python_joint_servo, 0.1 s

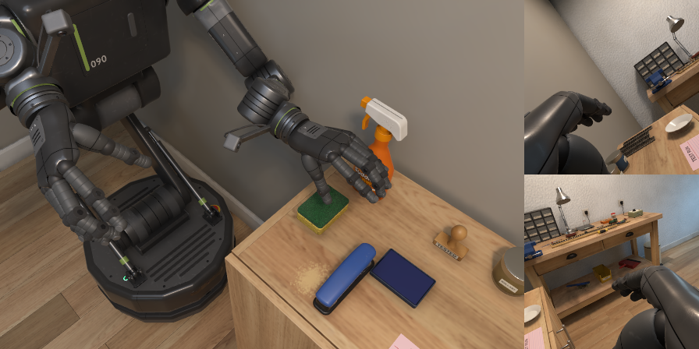R joints 97 61 -65 134 -137 92 -53, 501 -217 327, 66 42 -62, 64 -75 18, 96, tips 15 -12 123, 21 106 124, 4 106 125, -13 107 122, -28 104 102. L joints 47 11 -38 103 -19 -63 45, 647 65 185, 74 -1 -68, -68 0 -74, 96, tips 15 12 123, 21 -106 124, 4 -106 125, -13 -107 122, -27 -102 104. Torso joints 230. Camera 850 -335 755, -45 45 -77, 71 70 0
right.servo_j([1.696, 1.060, -1.131, 2.343, -2.391, 1.599, -0.931])
right.gripper.move(0.096)
right.move_thumb(0.015, -0.012, 0.123)
right.move_index(0.021, 0.106, 0.124)
right.move_middle(0.004, 0.106, 0.125)
right.move_ring(-0.013, 0.107, 0.122)
right.move_little(-0.028, 0.104, 0.102)
left.servo_j([0.828, 0.200, -0.669, 1.805, -0.340, -1.105, 0.793])
left.gripper.move(0.096)
left.move_thumb(0.015, 0.012, 0.123)
left.move_index(0.021, -0.106, 0.124)
left.move_middle(0.004, -0.106, 0.125)
left.move_ring(-0.013, -0.107, 0.122)
left.move_little(-0.027, -0.102, 0.104)
torso.move(0.230)

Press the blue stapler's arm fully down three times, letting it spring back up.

finish()
